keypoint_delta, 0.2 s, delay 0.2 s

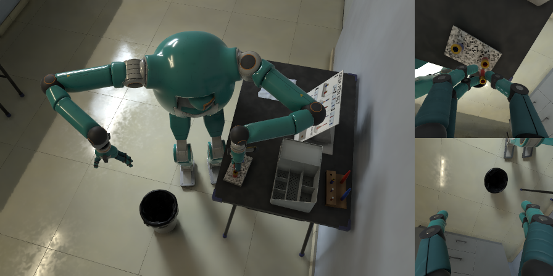R -442 1347 698, 0 100 0, 100 0 9, 126, tips 0 -75 146, 12 74 147, -12 74 147. L 90 1326 678, 0 100 0, 4 0 -100, 8, tips 0 10 146, 12 -18 147, -12 -12 145. Base. Camera 2178, -2 85 52, 100 2 0

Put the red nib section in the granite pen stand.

R500500500 L499504500504500504504500488t500496499i500500500m500507497
